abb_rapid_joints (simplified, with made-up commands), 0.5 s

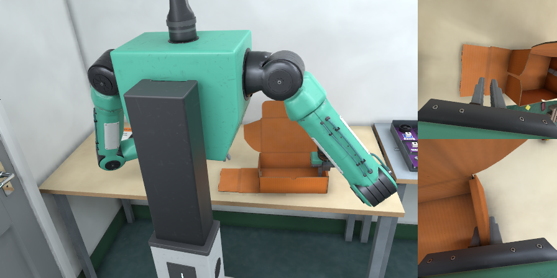R joints -5 40 -18 99 33 -64 12, 472 -380 21, 29 5 -96, 16 -99 0, 9. L joints 11 24 -55 118 22 -78 69, 389 12 118, 23 -35 -91, 9 -92 38, 12. Torso joints 825. Base. Camera -790 -344 925, 82 29 -50, 29 -95 -9
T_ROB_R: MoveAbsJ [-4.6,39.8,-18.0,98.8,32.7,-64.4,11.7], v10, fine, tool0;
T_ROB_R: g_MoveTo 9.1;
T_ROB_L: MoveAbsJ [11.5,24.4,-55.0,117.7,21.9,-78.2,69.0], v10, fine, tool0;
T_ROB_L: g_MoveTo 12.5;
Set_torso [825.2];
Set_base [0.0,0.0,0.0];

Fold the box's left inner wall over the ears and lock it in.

T_ROB_R: MoveAbsJ [-4.4,43.7,-14.4,92.9,48.0,-59.9,2.4], v100, fine, tool0;
T_ROB_R: g_MoveTo 0.0;
T_ROB_L: MoveAbsJ [9.2,30.7,-49.9,110.3,42.4,-64.2,57.6], v150, fine, tool0;
Set_base [0.0,-0.1,0.0];
